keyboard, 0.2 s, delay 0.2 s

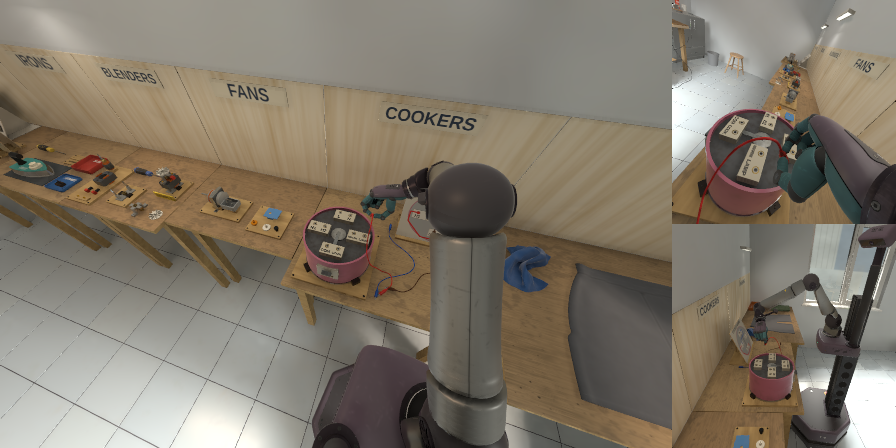R 113 553 469, -33 93 -18, -89 -23 40, 1, tips 18 34 106, 18 56 108, 7 45 63, -10 43 56, -22 42 51. Base. Camera 796, 0 78 62, 100 0 0

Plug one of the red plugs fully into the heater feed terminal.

> a31 r2 w4 k6 e5 j2 x1
